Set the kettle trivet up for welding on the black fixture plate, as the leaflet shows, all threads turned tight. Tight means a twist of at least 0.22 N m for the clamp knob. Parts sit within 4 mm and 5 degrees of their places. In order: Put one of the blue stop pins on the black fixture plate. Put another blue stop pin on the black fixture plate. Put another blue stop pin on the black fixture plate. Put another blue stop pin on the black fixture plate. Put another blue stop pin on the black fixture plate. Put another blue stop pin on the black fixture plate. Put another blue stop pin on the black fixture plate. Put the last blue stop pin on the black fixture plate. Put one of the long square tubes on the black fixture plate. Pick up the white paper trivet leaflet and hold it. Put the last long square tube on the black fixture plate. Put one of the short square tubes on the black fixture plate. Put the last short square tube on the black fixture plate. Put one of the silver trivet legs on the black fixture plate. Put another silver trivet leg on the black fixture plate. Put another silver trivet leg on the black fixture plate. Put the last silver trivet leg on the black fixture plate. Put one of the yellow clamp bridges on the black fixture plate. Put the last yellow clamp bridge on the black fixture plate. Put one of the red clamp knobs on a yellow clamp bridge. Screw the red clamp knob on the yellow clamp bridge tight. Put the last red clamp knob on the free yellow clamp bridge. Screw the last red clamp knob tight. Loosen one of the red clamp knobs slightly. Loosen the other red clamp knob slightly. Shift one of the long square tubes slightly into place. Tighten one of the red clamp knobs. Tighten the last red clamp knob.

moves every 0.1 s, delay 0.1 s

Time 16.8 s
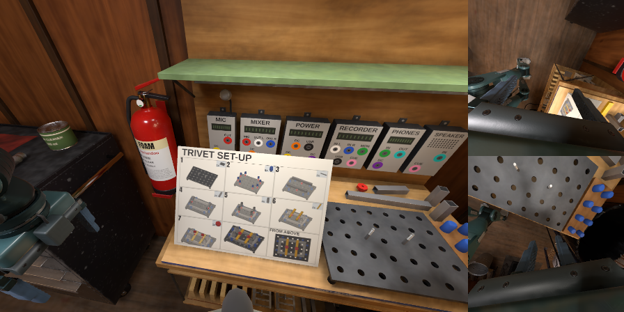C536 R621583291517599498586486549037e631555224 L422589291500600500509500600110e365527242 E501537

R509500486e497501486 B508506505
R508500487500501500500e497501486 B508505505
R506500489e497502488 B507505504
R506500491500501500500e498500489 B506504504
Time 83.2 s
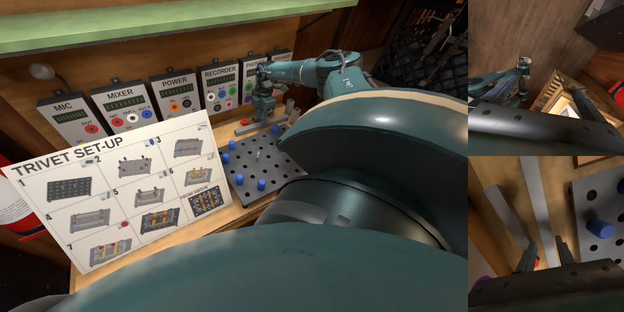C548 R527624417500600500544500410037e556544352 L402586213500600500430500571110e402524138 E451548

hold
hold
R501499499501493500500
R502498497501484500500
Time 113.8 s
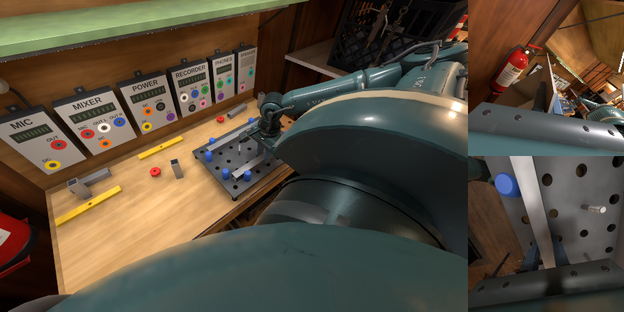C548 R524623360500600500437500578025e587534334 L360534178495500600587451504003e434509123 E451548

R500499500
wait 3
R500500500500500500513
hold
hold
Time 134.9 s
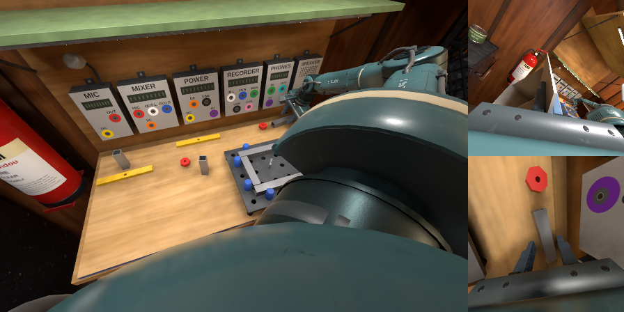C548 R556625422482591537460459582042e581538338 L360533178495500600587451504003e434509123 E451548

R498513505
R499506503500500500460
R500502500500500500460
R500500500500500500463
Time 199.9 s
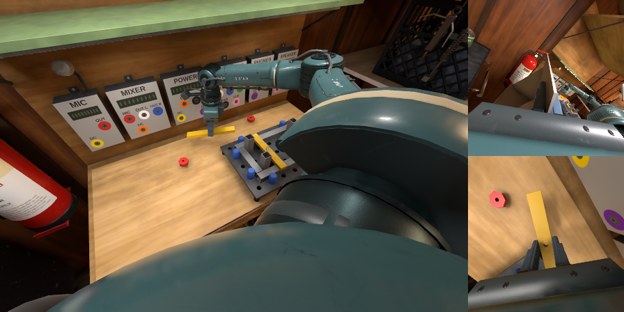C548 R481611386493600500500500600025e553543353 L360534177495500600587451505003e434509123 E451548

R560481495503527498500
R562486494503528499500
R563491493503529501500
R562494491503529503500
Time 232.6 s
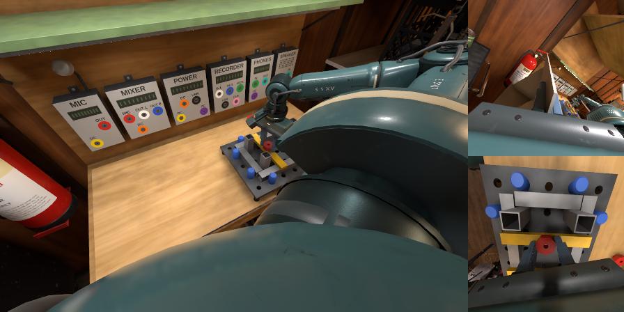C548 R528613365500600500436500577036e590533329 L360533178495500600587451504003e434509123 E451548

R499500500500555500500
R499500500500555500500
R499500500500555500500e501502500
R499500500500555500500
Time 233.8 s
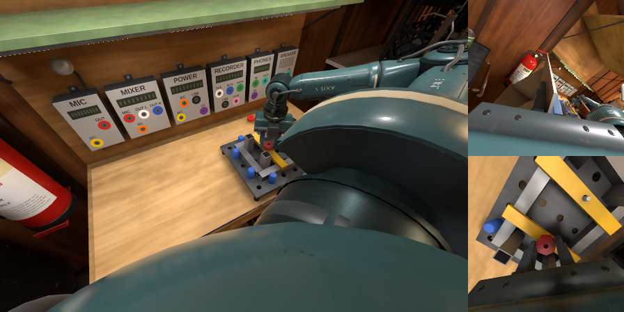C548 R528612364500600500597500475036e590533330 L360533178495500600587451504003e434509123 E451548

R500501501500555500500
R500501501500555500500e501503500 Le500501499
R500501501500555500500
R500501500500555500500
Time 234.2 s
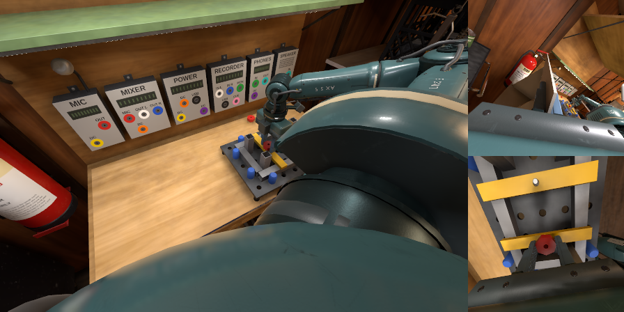C548 R528613365500600500537500407036e590534330 L360533178495500600587451504003e434509123 E451548

R500501500500551500500
R500501500500532500500
R500501500500511500500
hold
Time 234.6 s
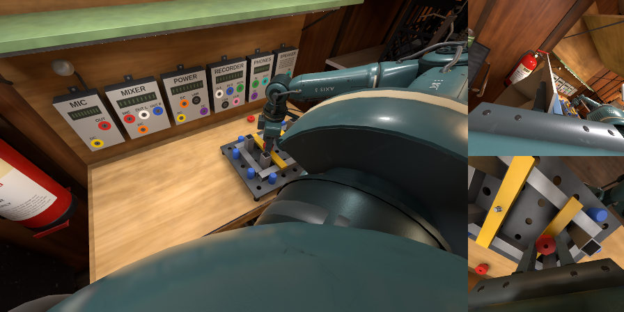C548 R527613365500600500479500402036e590534330 L360534178495500600587451504003e434509123 E451548

hold
R500501500500500500510
R500501500500500500507
hold
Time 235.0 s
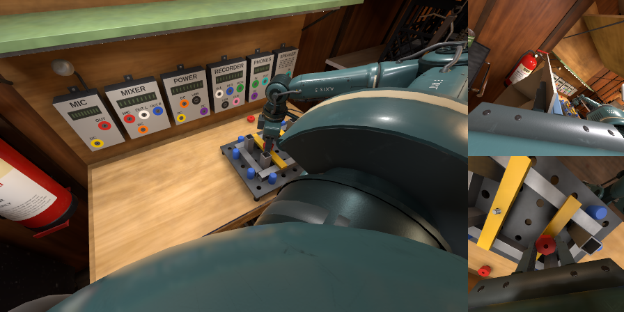C548 R527613365500600500478500403045e590534330 L360533178495500600587451504003e434509123 E451548

hold
R500499500500487500500
R500499500500464500500
R501500500500448500500
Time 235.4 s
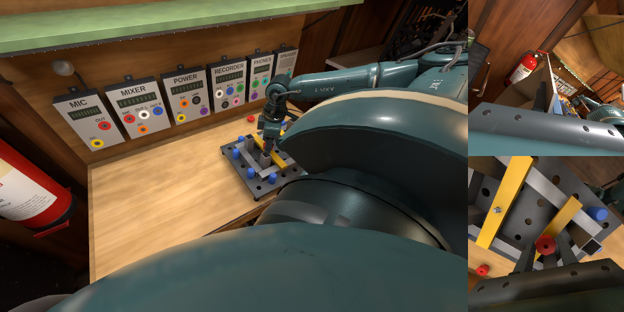C548 R527613365500600500485500401043e590534330 L360533178495500600587451504003e434509123 E451548

R501501500500444500500e501502500
R500500500500444500500
R500500500500443500500
R500500500500443500500
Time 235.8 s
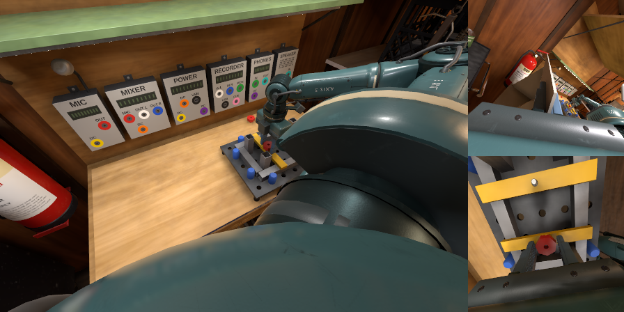C548 R527613365500600500562500422043e590534329 L360533178495500600587451504003e434509123 E451548

R500500500500443500500
R500500500500444500500
R500500500500444500500e501502500
R500500500500443501500
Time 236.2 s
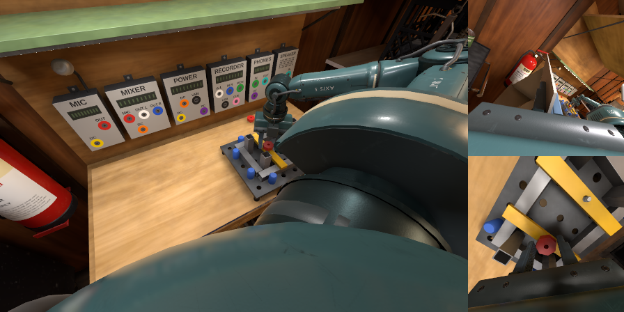C548 R528613364500600500600500507043e590533330 L360533177495500600587451504003e434509123 E451548

R501500500500443500500
R501500500500443500500
R500500500500443500500
R500500501500444500500e501502500
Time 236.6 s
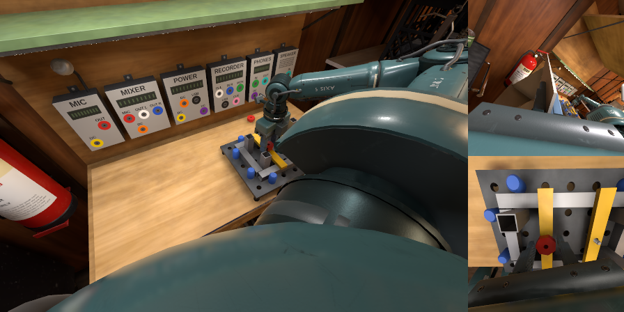C548 R528613364500600500559500581043e590533330 L360533178495500600587451504003e434509123 E451548

R500500500500444500500
R500500500500452500500
R500500500500466500500
R500500500500480500460
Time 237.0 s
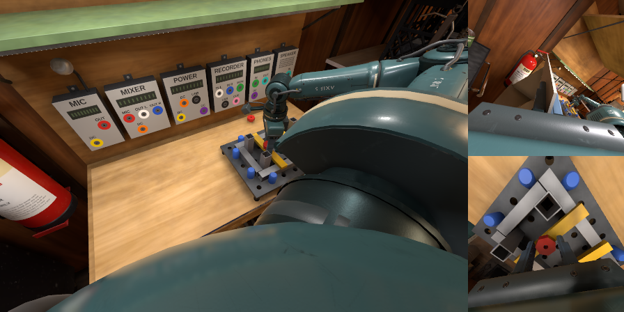C548 R528612364500600500493500600043e590533330 L360533177495500600587451504003e434509123 E451548

R500500500500492500460
R500500500500498500462
hold
R500500500500512500500
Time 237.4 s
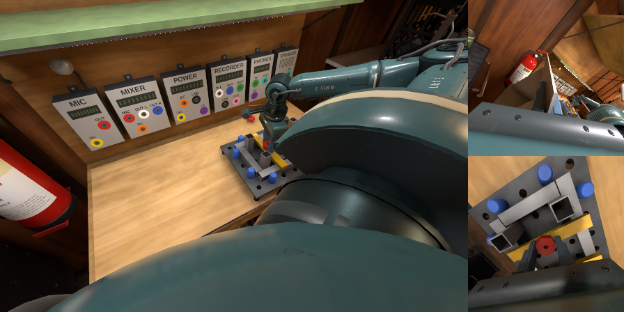C548 R527612364500600500475500597035e590533330 L360533177495500600587451504003e434509123 E451548

R500500500500533500500
R500500500500548500500
R500500500500552500500
R500500500500552500500e501503499 Le500501499
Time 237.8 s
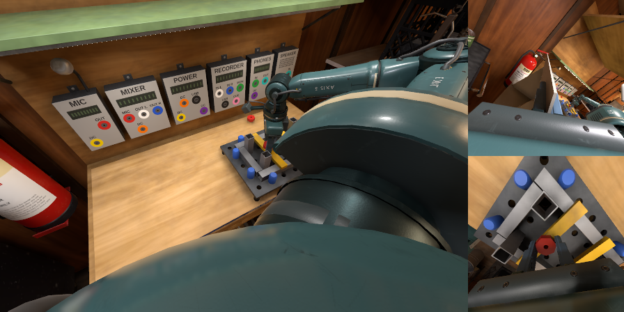C548 R527612364500600500517500598035e590532330 L360533177495500600587451504003e434509123 E451548

R500500500500552500500
R500500500500552500500
R500500500500553500500
R500500500500553500500
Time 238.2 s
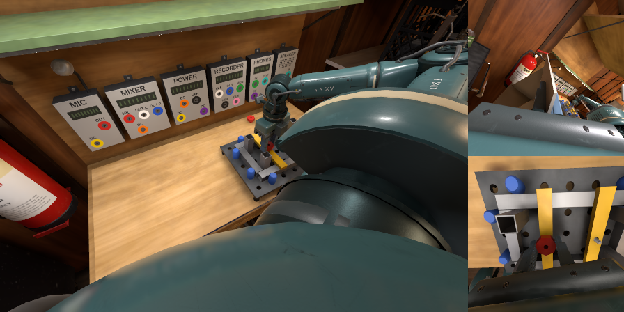C548 R528613365500600500588500548035e590533330 L360533178495500600587451504003e434510123 E451548

R500500500500552500500
R500500500500552500500e501502500
R500500500500552500500
R500500500500545500500
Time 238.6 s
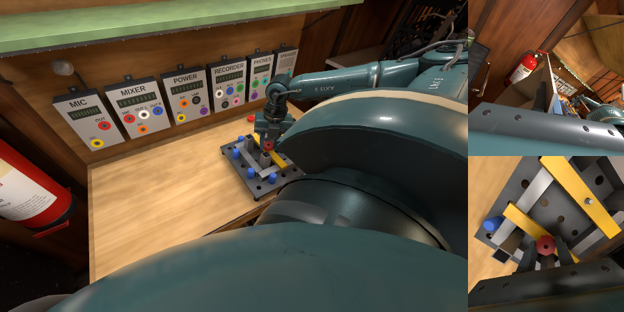C548 R528613365500600500596500471035e590534329 L360533178495500600587451504003e434510123 E451548

R500500500500533500500
R500500500500520500500
R500500500500508500500
hold
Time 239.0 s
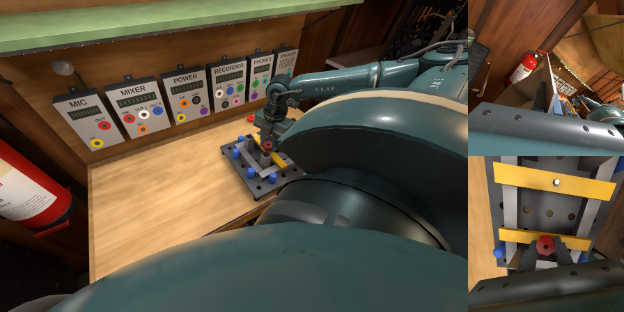C548 R528613365500600500576500435033e590533329 L360533178495500600587451504003e434510123 E451548

R500500500500501500500
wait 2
R500500500500512500500
R500500500500521500500
R500500500500516500500
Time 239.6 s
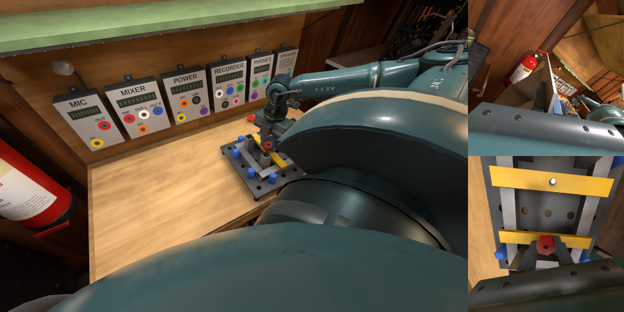C548 R528613364500600500568500427033e590533329 L360533178495500600587451504003e434510123 E451548

R500500500500507500500
hold
hold
hold
R500500500500502500516 L502501507500501500500
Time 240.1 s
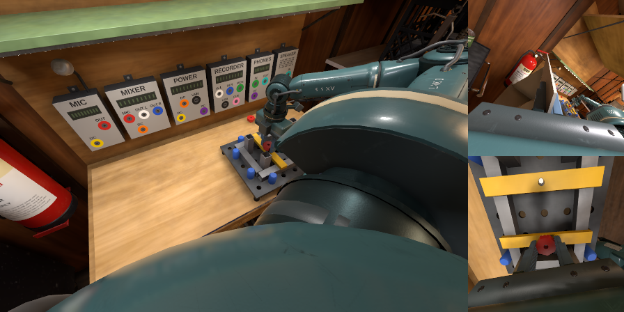C548 R528613364500600500562500421033e590533329 L360533178495500600587451504003e434510123 E451548

L503503515499503500500
L505504522498504500500
L506505527498505500500
L508506531498506501500
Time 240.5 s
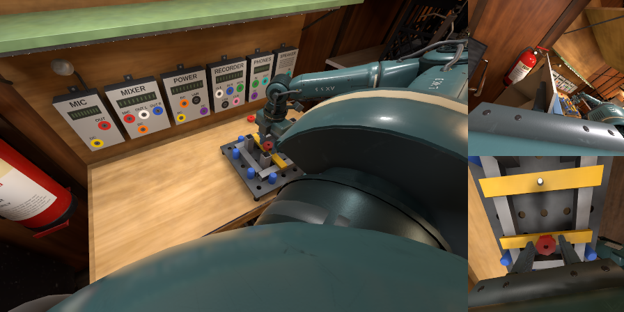C548 R528613364500600500561500420049e590533330 L361535183498504600588452503003e433509123 E451548

L508507534497507501500
L509508536497507500500
L510508537497508500500
L510508538497508500500
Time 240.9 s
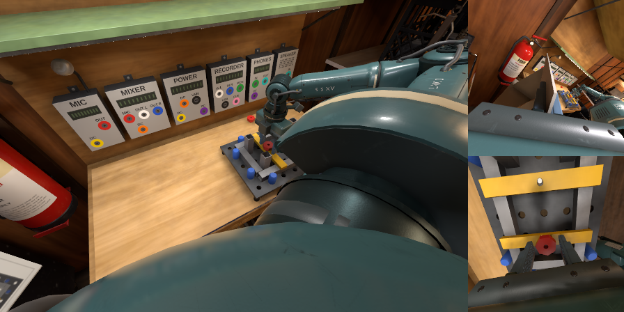C548 R528613364500600500560500420049e590533329 L365539200510511599588453497003e427509125 E451548

L510508539498508500500
L511508539498509500500
L511508539498509500500
L512508539499509500500
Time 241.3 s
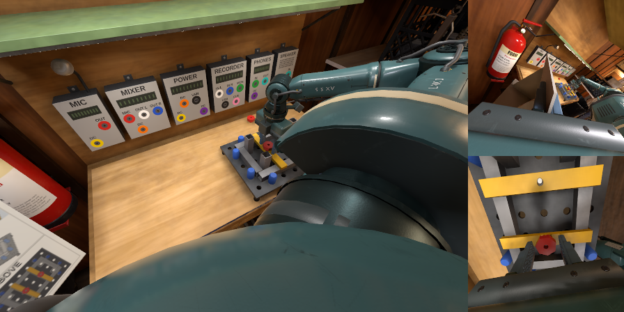C548 R528613364500600500560500420049e590533329 L369542215521517596588454489003e421512127 E451548

L513508539500509499500
L512507538500509499500
L512507538500509499500
L513507538501508499500
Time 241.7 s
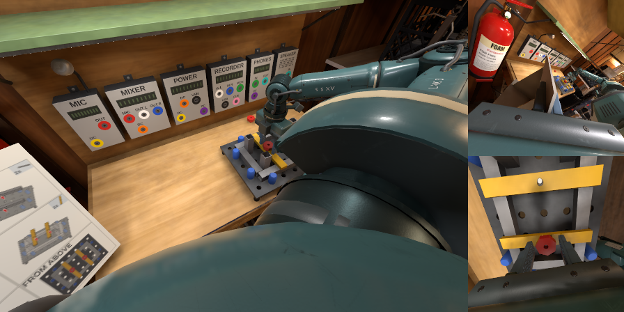C548 R528613364500600500560500420049e590533329 L375546233535521591586454478003e410521132 E451548

L514507537502508498500
L514507537502509498500
L514507537502509498500
L515507537502509498500
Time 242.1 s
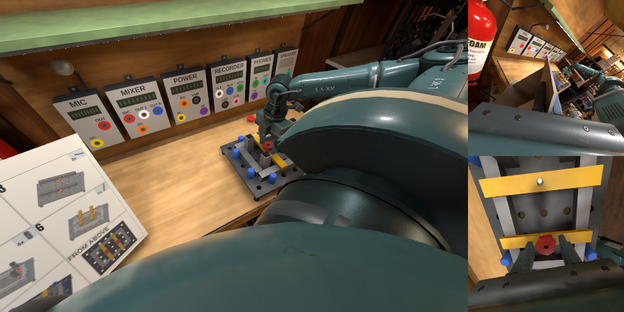C548 R528613365500600500560500420049e590533330 L381550249547522585582453467003e399542141 E451548

L517507536502509497500
L517507536502509497500
L517507536503509497500
L518508536503508497500
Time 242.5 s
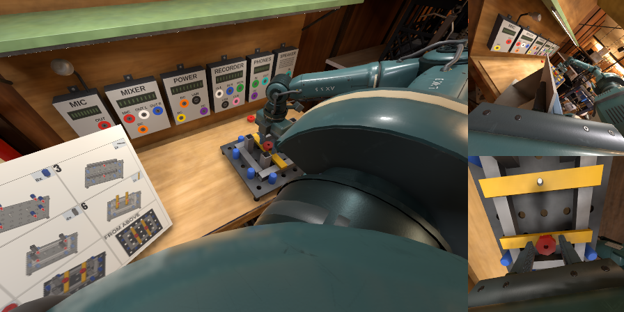C548 R528613364500600500560500420049e590533329 L388554265560520578575452455003e390557157 E451548

L519508535503508496500
R500500500 L519508535503509496500
L518508535503509497500
L519508535503508497500
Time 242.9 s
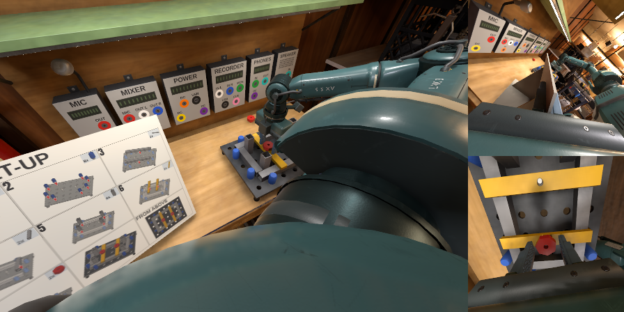C548 R528613365500600500560500420049e590533330 L396558281571515569566451443003e387565175 E451548

L519507534503507496500
L519508533503507495500
L519508531503508496500
L518507530503507496500
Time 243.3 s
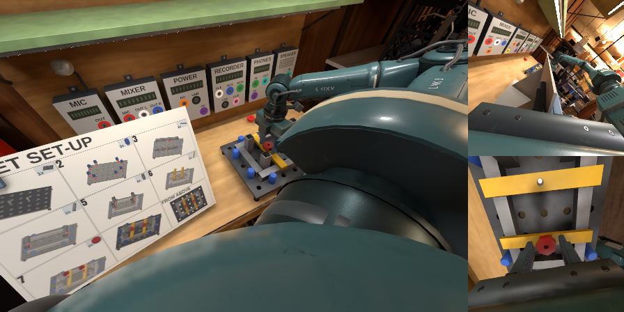C548 R527613365500600500560500420049e590533330 L405562296579510560557451433003e387570193 E451548

L517506529503506496500
L516506526503505496500
L514505522503505496500
L511504518502504496500
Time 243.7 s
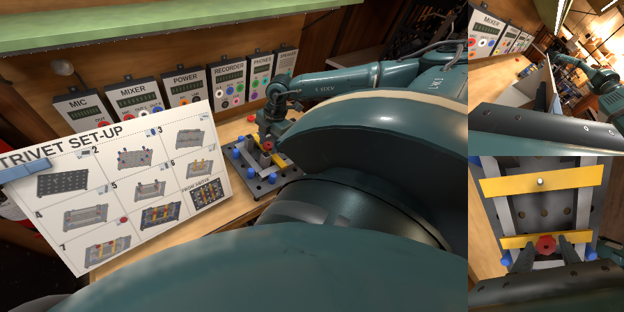C548 R527613364500600500560500420049e590533329 L412565309585504552547452426003e390572210 E451548

L508503514501503497500
L505501508501501498500
hold
L500499500500500498500
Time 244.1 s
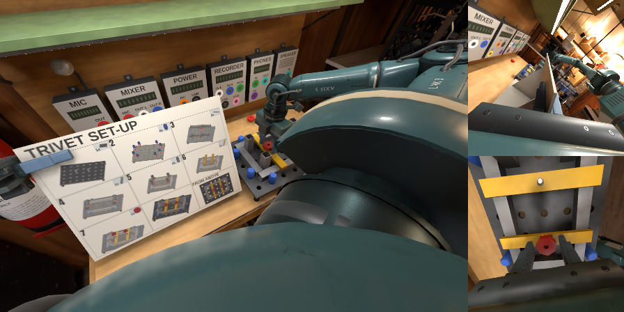C548 R527613364500600500560500420049e590533329 L416567315588501548543453423003e393573218 E451548

hold
L500499500500500498500
hold
L500499499500500498500
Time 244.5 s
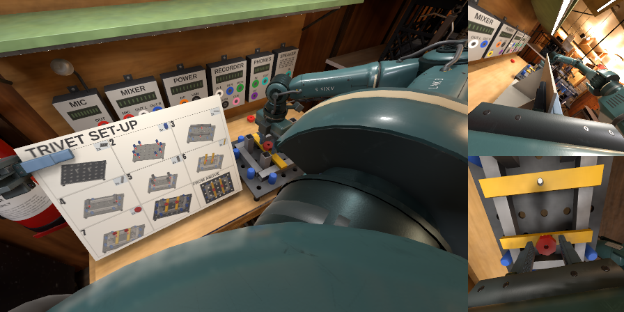C548 R527613364500600500560500420049e590533329 L416567315588500548542452423003e393572218 E451548

hold
L500500500
L500505500
L500510499501501497500
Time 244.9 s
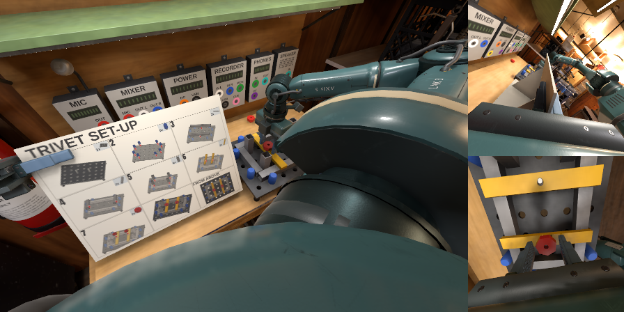C548 R527613365500600500560500420049e590533329 L416568315588500548542452423003e393573218 E451548

L499512498
L499511499500501497500
L500511499500501498500
L500511499501501498500
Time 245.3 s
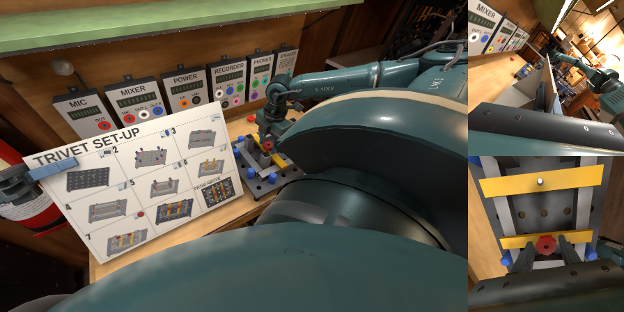C548 R528613365500600500560500420049e590533330 L416572315589498547540451423003e395574219 E451548

hold
hold
L500504499
hold
hold
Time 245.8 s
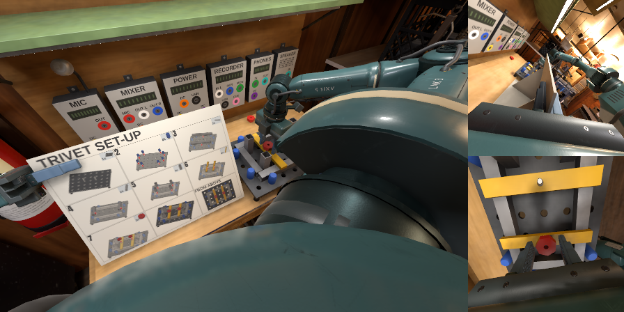C548 R527613365500600500560500420049e590533330 L416574315589498546539450423003e395575220 E451548

L500500500500500498500
hold
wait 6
R500494500 L500500500500500500533
R500488500 L499500499
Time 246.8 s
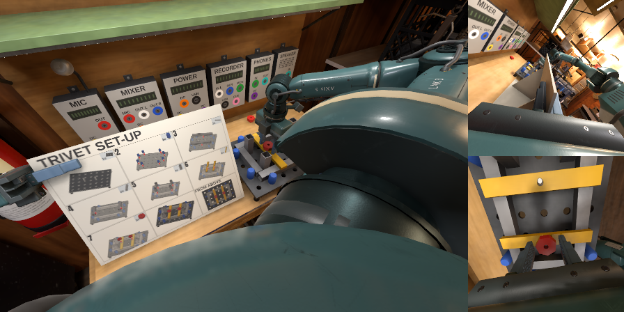C548 R527613365500600500560500420049e590533330 L416574315589498546539450423003e395575220 E451548

R500483500 L494502496501500499500
R500480501500499500500 L489504493
R500483504501492500500 L481503489501500500500
R499488508502484500500 L473502486
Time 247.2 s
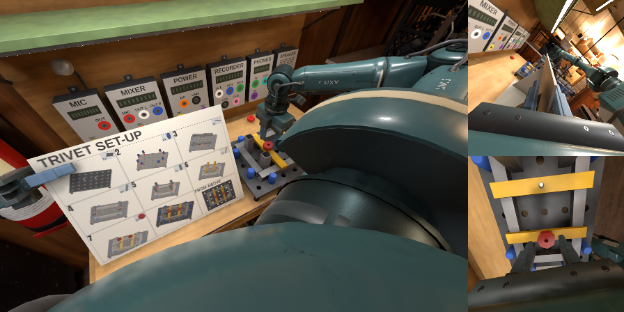C548 R528606365500600500561500421049e592533328 L413575313589498546539450423030e395574219 E451548

R498492512503476500500 L467501483
R497496514503469500500 L465500482
R497499517504464499500 L465500482
R497501519505461499500 L469501482500500501500
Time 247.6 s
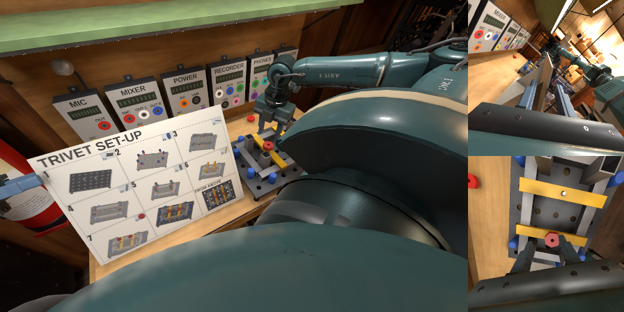C548 R527602370499600504584503446049e591533329 L400575306589498546539451422036e392571218 E451548

R497503521506457498500 L484503478501500508500
R497505522507454497500 L499504473503501516500
R497506523507453496500 L507505464504502523500
R497507524507452495500 L509506456505503529500
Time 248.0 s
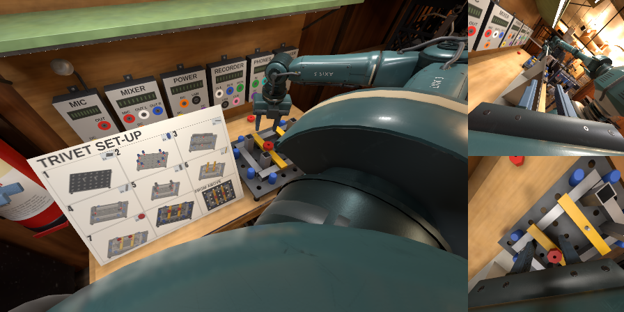C548 R525603378497599511600502508049e589533331 L392576296589508546544458421036e388568211 E451548

R496508524507451494500 L509507449506506534500
R496509525508451493500 L509507444506510537500
R496510525509451492500 L509508440504513538500
R497510525509452491500 L509508437503515539500
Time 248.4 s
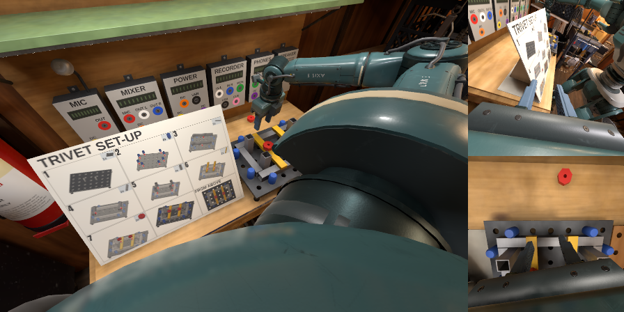C548 R523607391494598520561487578049e584535336 L396580271576551539549494413036e384561178 E451548

R496510525509452490500 L508507436502519538500
R496511525509452489500 L507506436499521537500
R496511525509453488500 L506504438497522535500
R496511524510453487500 L505503440495522533500
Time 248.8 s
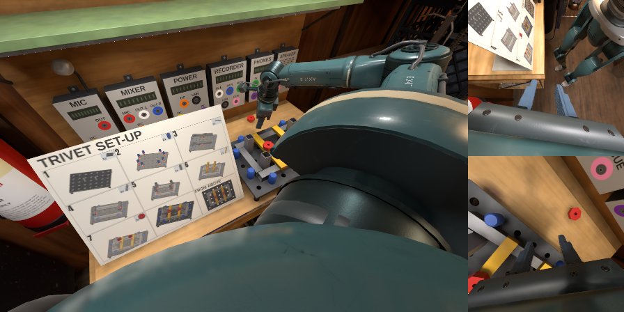C548 R522612402492596528490471595049e580537339 L400583243545586523519516403036e389548155 E451548

R497511523510453486500 L504503444493522529500
R497511522510455485500 L504502450492520524500
R496511522510457484500 L503501460492516519500
R497510521510459484500e489503508 L502500470493512514500
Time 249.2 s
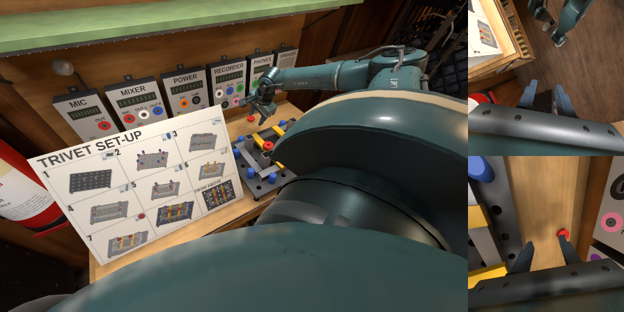C548 R520617412490593536427468560049e575540343 L401584220510599505483507402036e398538141 E451548

R497510519509461485500e489502508 L501500483496507508500
R497508518509464485500
R498508516508468486500
R498507514507472488500 L500500500
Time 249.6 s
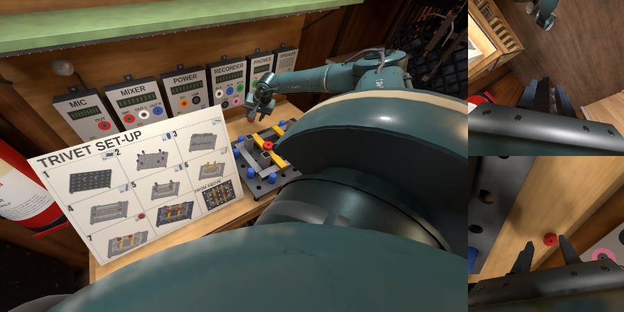C548 R519621420488590543401484506049e571541345 L402584214500600500474500403036e400536138 E451548

R499506512506478490500
R499504509505484492500
R499502504503491495500
R499501501
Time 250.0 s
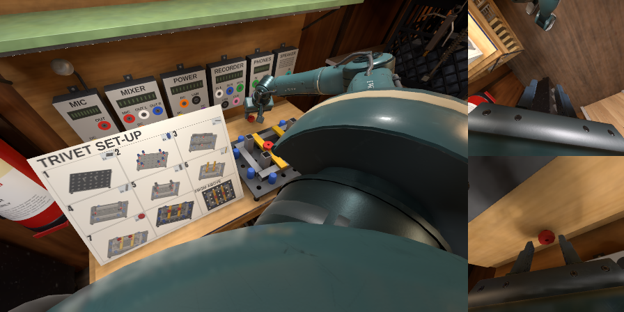C548 R518624425487588546403498477049e568543346 L402584213500600500474500403036e401536138 E451548

hold
hold
hold
R499504502
R498509504
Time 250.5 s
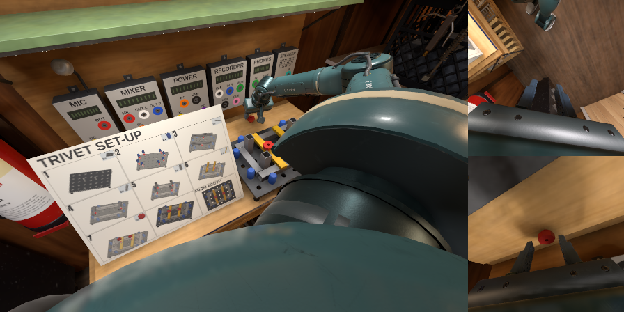C548 R518624425487588547403500474049e568543347 L402584213500600500474500403036e401536138 E451548

R498513506
R499513506
R499508505
R500504502500500500460
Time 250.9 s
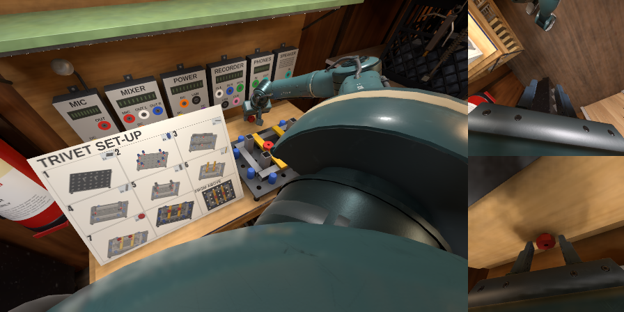C548 R517629427487588547403500474049e564545348 L402584213500600500474500403036e401536138 E451548

R500501501500500500460
R500500500500500500460
R500500500500500500464
R500499500
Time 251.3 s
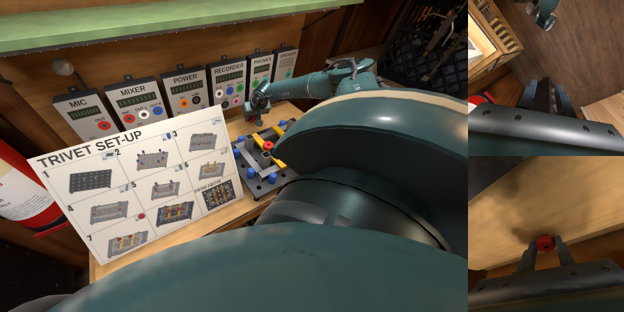C548 R517630428487588546403500474036e563546348 L402584213500600500474500403036e401536138 E451548

R500493500
R501485498
R506478489499504499500
R512475478499508499500
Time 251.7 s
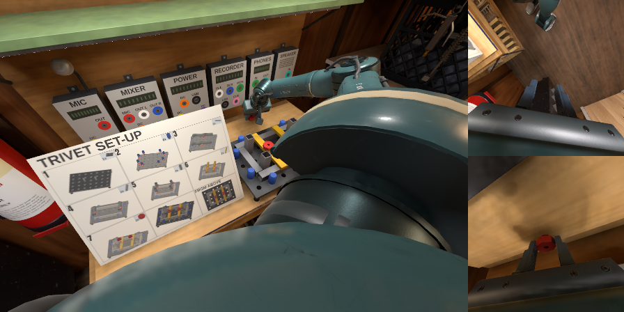C548 R517627428487588546403500474036e565545348 L402584213500600500474500403036e401536138 E451548

R518473467499511499500 L500500500
R523473460498513499500
R526474455498516498500
R528476452499517498500
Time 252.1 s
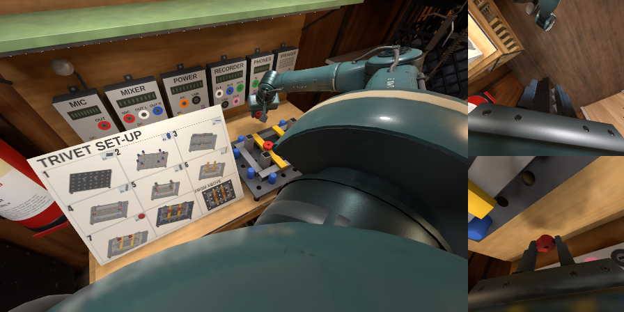C548 R526613412498589546400501493036e582536338 L402584213500600500474500403036e400536138 E451548

R530480451500518499500e531489472
R531485452500518500500e529491469
R530492455500517500500
R528498459501516500500
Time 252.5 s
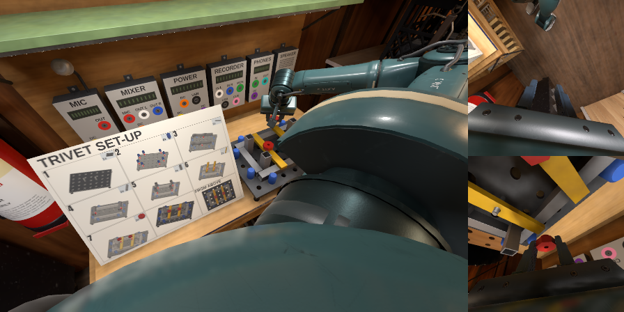C548 R538606394510588546401502516036e592533328 L402584214500600500474500403036e400536138 E451548

R525505466501514501500
R521509474501511502500
R512507485
hold
